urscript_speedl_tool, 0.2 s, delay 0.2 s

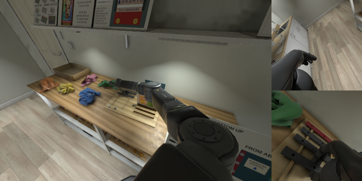R -97 595 682, 0 100 0, 41 0 91, 17, tips 15 29 124, 24 61 125, 7 62 125, -10 42 57, -22 42 51. L -473 277 -139, 0 100 0, 96 0 -29, 96, tips 15 12 123, 21 -106 124, 4 -106 125, -13 -107 122, -28 -104 102. Base. Head -43 39. Camera 620, 0 62 78, 100 0 0

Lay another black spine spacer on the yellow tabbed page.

speedl(in_tool([-0.001, -0.004, -0.031, 0.00, 0.00, 0.00]), a=5) # right
rq_move(248) # right
set_thumb([0.000, 0.000, 0.000]) # right
set_index([0.000, 0.000, 0.000]) # right
set_middle([0.000, 0.000, 0.000]) # right
set_ring([0.000, 0.000, 0.000]) # right
set_little([0.000, 0.000, 0.000]) # right
speedl(in_tool([0.000, 0.000, 0.000, 0.00, 0.00, 0.00]), a=5) # left
rq_move(0) # left
set_thumb([0.000, 0.000, 0.000]) # left
set_index([0.000, 0.000, 0.000]) # left
set_middle([0.000, 0.000, 0.000]) # left
set_ring([0.000, 0.000, 0.000]) # left
set_little([0.000, 0.000, 0.000]) # left
set_base([0.000, 0.000, 0.00])
set_head([0.00, 0.00])
